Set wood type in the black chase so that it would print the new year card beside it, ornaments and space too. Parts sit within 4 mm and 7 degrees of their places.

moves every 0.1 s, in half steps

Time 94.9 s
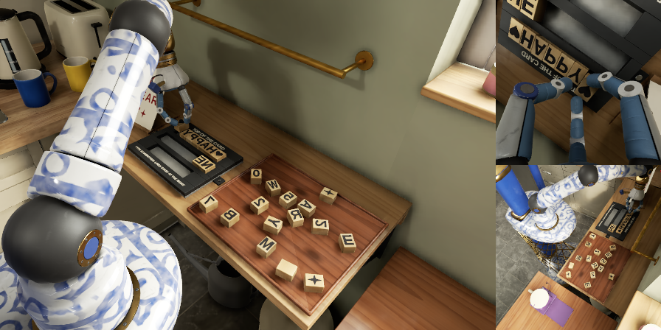C540 R461631451525594477431535564026t500482644i521509646m480509646e458550388

R500510500
R501510498
R500510500
R500510500
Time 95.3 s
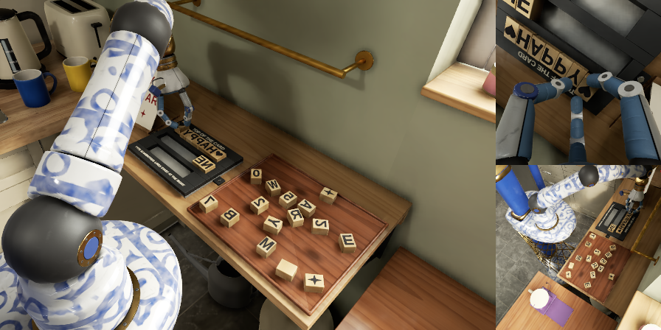C540 R461633451525594477431535564026t500482644i521509646m480509646e458551389

R500510500
R500510500
R500498500
R500492500
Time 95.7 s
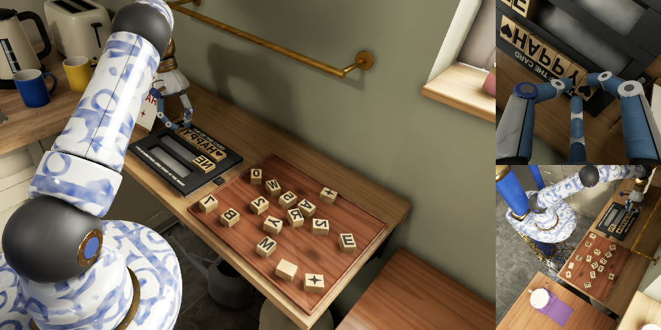C540 R461634451525594477431535564026t500482644i521509646m480508646e458551389

hold
hold
hold
hold
hold
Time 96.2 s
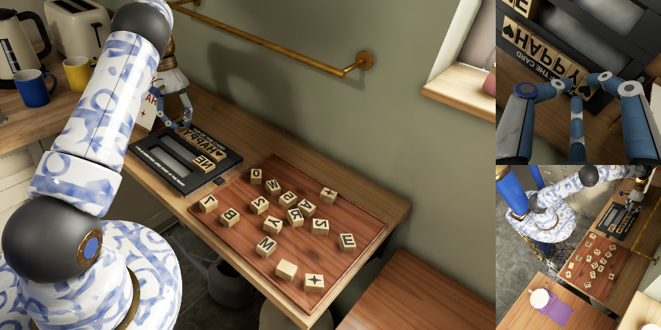C540 R461634451525594477431535564026t500482644i521509646m480508646e458551389

R501496498
R501492498
R500492500
hold
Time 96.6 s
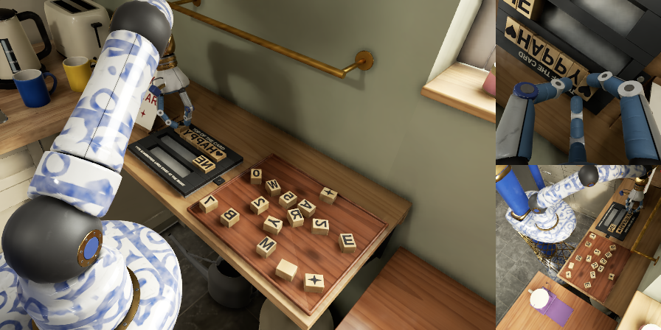C540 R461633451525594477431535564026t500482644i521509646m480508646e458550389

R500502503
R502508501
R500510500
R500510500
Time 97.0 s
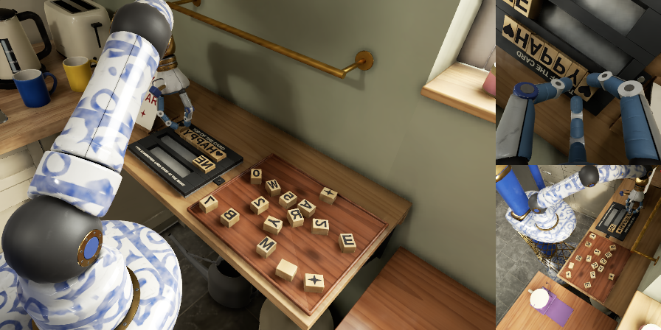C540 R461634451525594477431535564025t500482644i521509646m480508646e458551389

R500512500
R500498500
hold
R500492500
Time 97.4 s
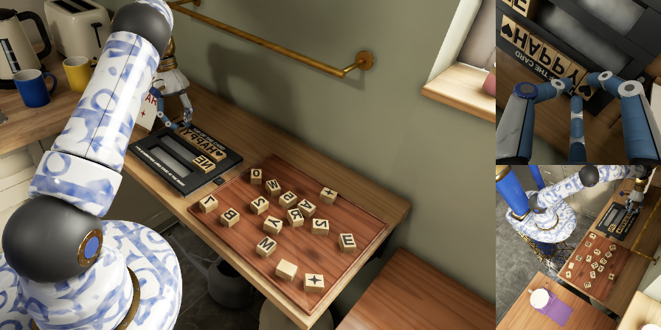C540 R461634451525594477431535564025t500482644i522509646m481508646e458551389

hold
hold
hold
hold
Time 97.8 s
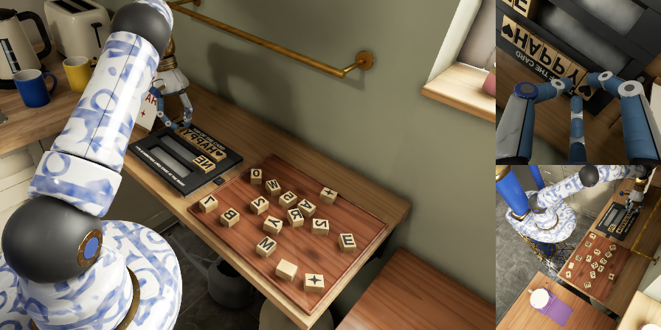C540 R461634451525594477431535564025t500482644i522509646m481508646e458551389

R501498498
R503494500
R502492501502502501500
R502494501503502500500
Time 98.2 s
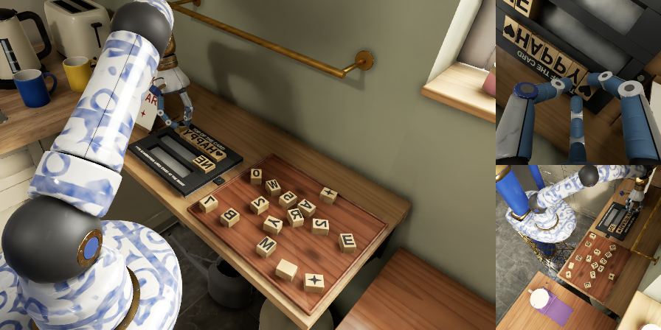C540 R461633451525594477431534564026t500482644i522509646m481508646e458551389

R502500501
R502504501
R502508501
R501510498
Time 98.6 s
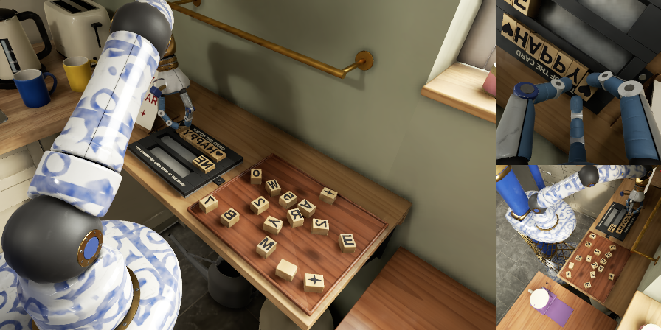C540 R461634451525594478432534565025t500482644i522509646m481508646e458551389

R501510498
R500498500
hold
hold
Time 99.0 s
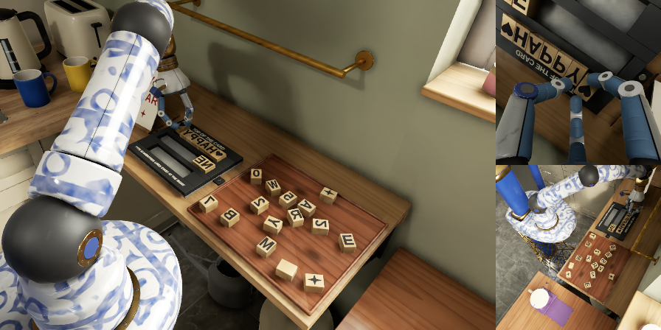C540 R461634451525594478432534565025t500482644i522509646m481507646e458551389

hold
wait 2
R501498498
R501494498
R500492500499500502500
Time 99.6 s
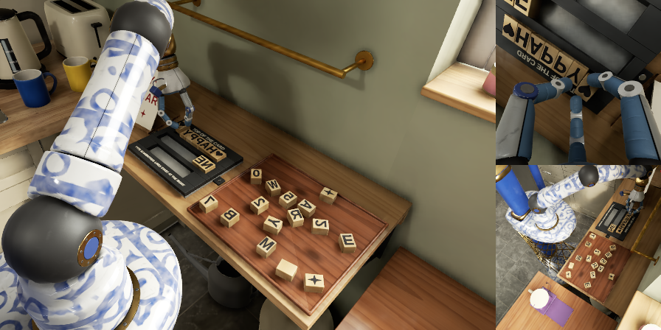C540 R461633451525594478432534565025t500482644i522509646m481507646e458551389

R498494499495496503500
R498500499493494505500
R498504499
R498508499499498502500
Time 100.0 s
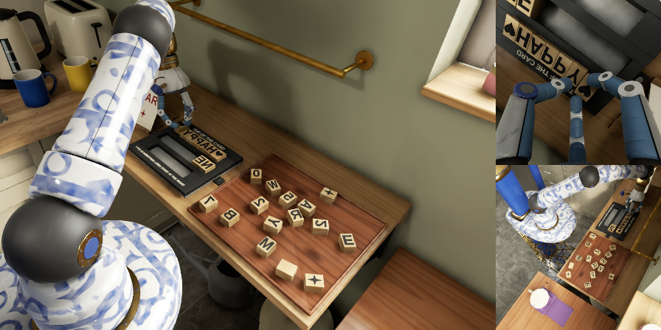C540 R461633451524594475429534562025t500482644i522509646m481507646e458552390

R500510500
R501512498
R501510498
R500510500
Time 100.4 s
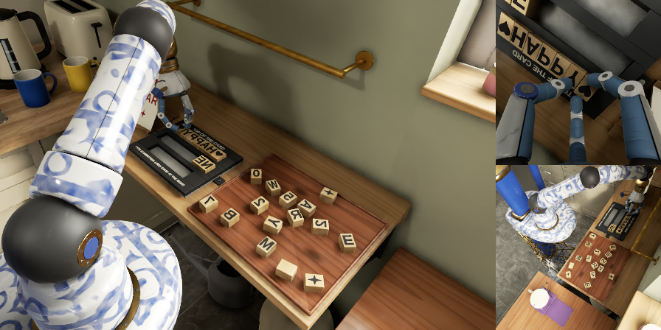C540 R461636451523594475429534561025t500482644i522509646m481508646e459553390

R500510500
R500510500
hold
R500498500m507500498
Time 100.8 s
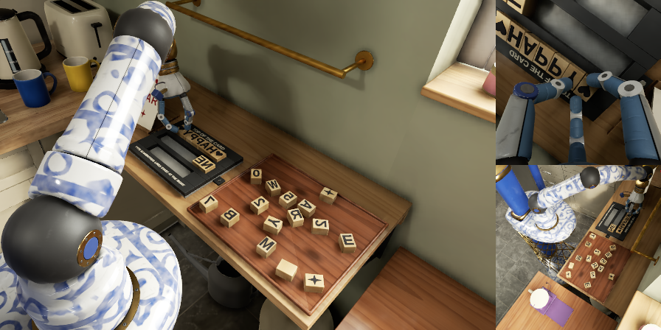C540 R461637451523594475429534562025t500482644i521509646m480507646e458554390

hold
hold
R501500498
hold
hold
R500500500
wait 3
R500498500t500496501i496501499m503502499
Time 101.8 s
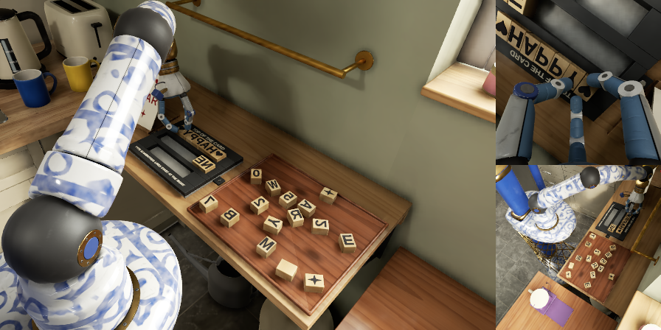C540 R461637451524594475429534562025t500482644i521509646m480508646e459553390

R500496500t500491502i501504500m497505500
R500494500t500489502i504505500m494507500
R500490500i505505500
R500484500t500497501i503502501m497503501
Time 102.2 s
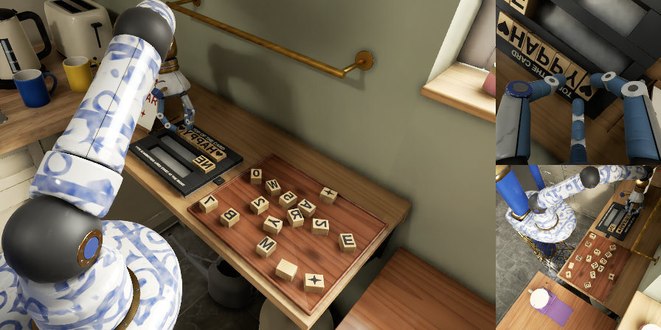C540 R461636451524594475429534562040t500472646i524514646m476514646e458553390

R501476498t500496500i504503500m496502500
R505470497500498500500m497502500
R520468483502490501500i502501500m498501500
R539472468503482503500
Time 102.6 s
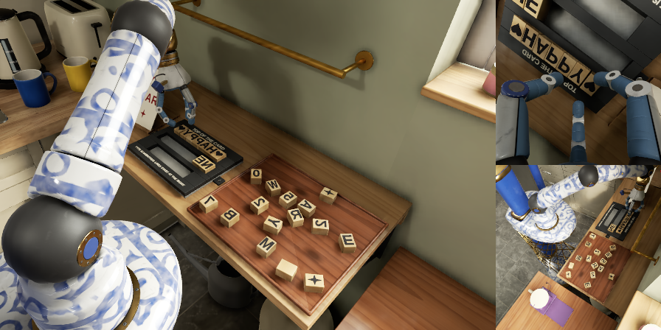C540 R462630450524594476427534560047t500468646i528516646m473516646e460549387

R565480448502470504500
R583488432503458505500
R594494423505452504500
R598496418505452504500
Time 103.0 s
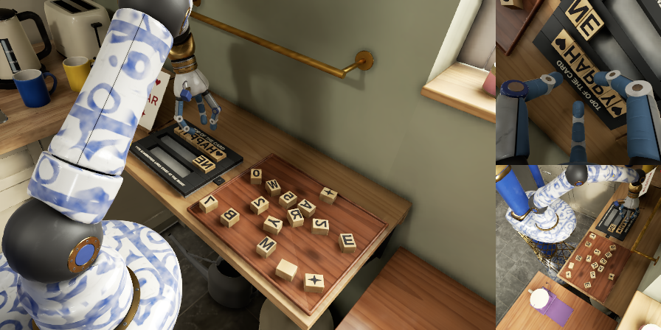C540 R479627437526595485413530538048t500468646i528516647m473516646e470534373

R597498417503452503500
R599498417503450500500
R598498418504450498500
R597498420503450497500
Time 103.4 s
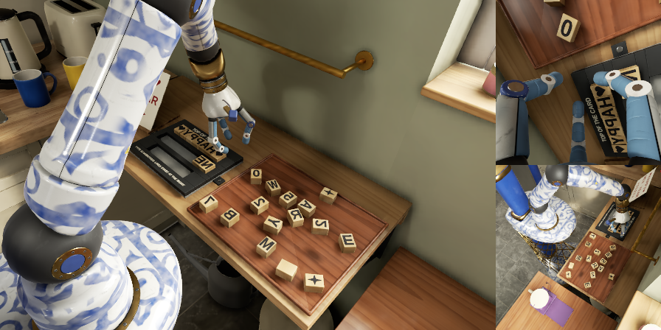C540 R499627420529596498404529506048t500468646i528516647m473516646e477523354

R597502420501450496500e523472419
R594508420502452494500e522480423
R585514428502458494500
R570516442501464493500
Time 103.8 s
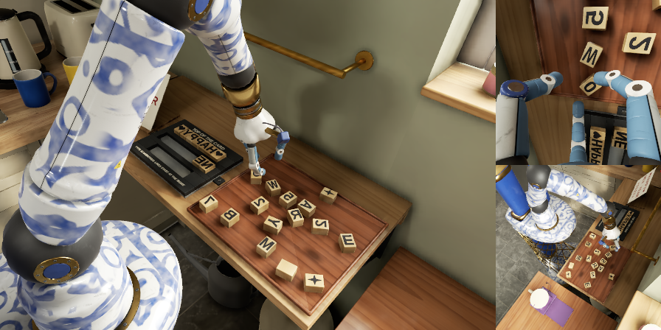C540 R518629404530595509409532474048t500468646i528516647m473516646e481518338

R546514463502476494500
R524510479501488496500
R509506492
hold
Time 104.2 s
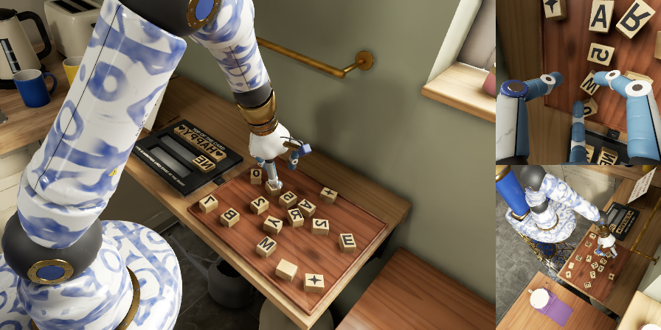C540 R525631399532594513414535463048t500468646i528516647m473516646e483518334

R500500500500500500500
hold
hold
R501508498
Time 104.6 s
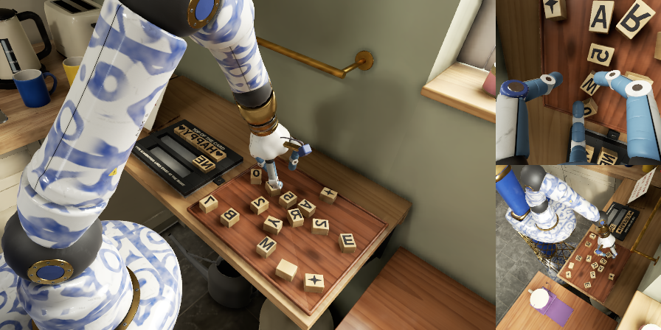C540 R525632398532594513414535463048t500468646i528516647m473516646e483518334

R503516497
R501522496500498500500
R500522497
R500516497
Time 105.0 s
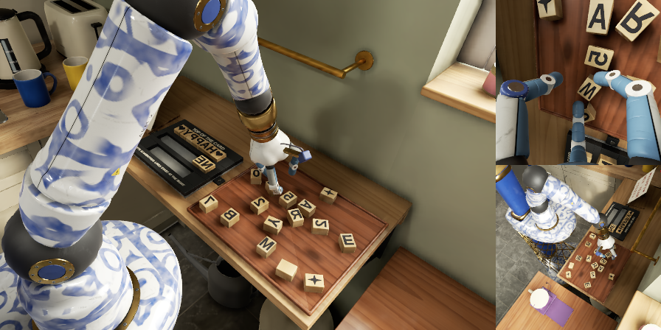C540 R526636398532594513414535463048t500468646i528516647m473516646e484519336

R500508500t500502500i497499500m502499500
R498502499t500508500i493496500m507496500
Rt500511500i490494500m510494500
R498500499t500502499i497498499m503498499
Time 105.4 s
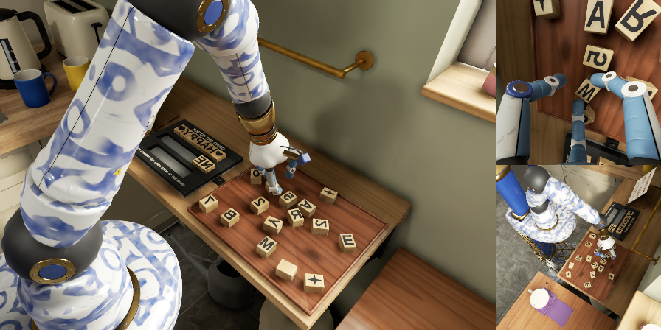C540 R525637398532594513414535463035t500475646i522513647m478513647e484520337

R498500499t500505498i492495497m507496497
Rt500504500i499500500m500501500
R498498499t500502500i496499499m503499499
R498496499t500502499i493497497m507497498
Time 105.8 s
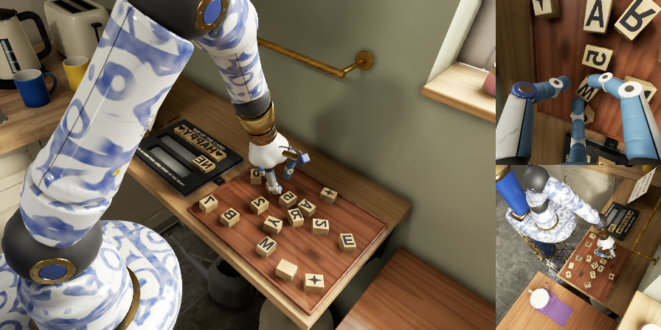C540 R525637398532594513414535463029t500479646i520511646m479512646e484520336

R498492499i493497497
R500482500
R500472500
R500466500
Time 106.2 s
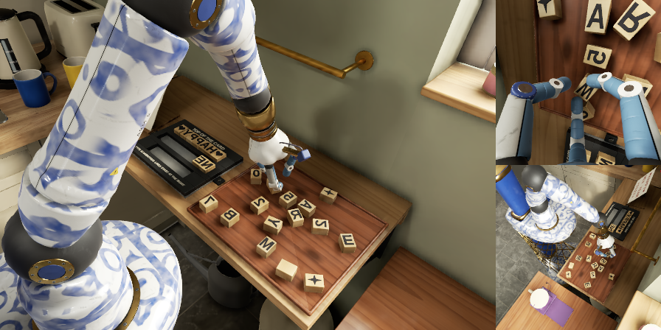C540 R525634398532594513414535463027t500480644i520509646m479510646e483518335

R500468500
R500480500
hold
hold
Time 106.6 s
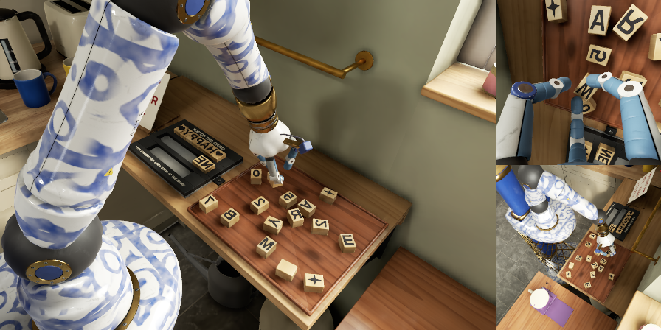C540 R525629397532594513414535463027t500480644i520509646m479510646e481517333

hold
R493496505499504502500
R482492508500512503500
R460488521499526504500
R437486532499542507500
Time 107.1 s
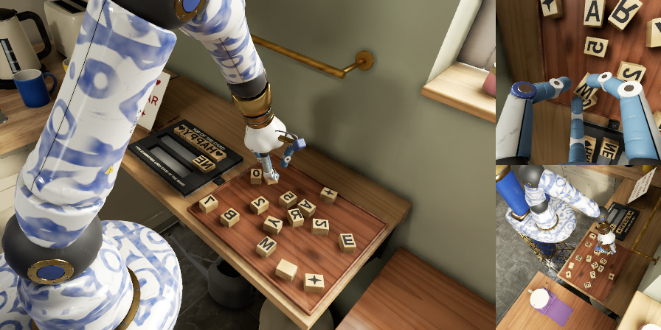C540 R521627399531594510410533471027t500480644i520509646m479510646e479516335

R415486542499554507500
R404490546498562506500
R398494549496566505500
R397500551496566502500
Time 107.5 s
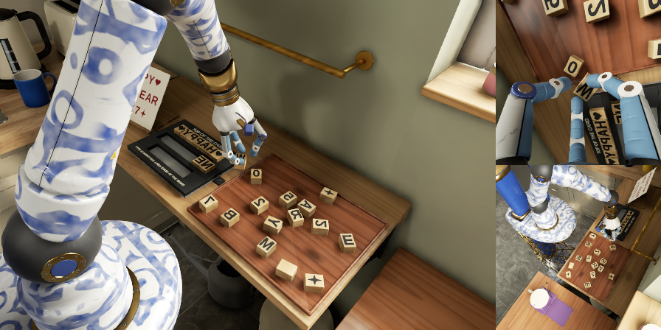C540 R502625409529596497405530511027t500480644i520509646m479510646e474518346

R394506551496566499500
R396510549497564497500e482536578
R407514546497558495500e484538573
R422516538497550495500
